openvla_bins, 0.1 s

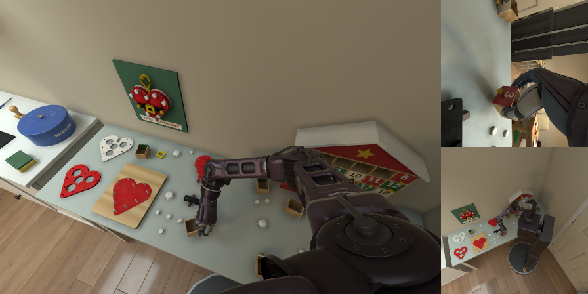R -70 259 669, -54 64 54, 30 75 -59, 41, tips 13 13 105, 19 66 105, 6 66 105, -8 34 49, -18 33 44. Base. Head -26 52. Camera 1521, 0 -62 -79

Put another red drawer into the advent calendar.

141 120 121 128 139 142 84 128 128 128 128 128 128 128 128 128 128 128 128 128 128 128 128 128 128 128 128
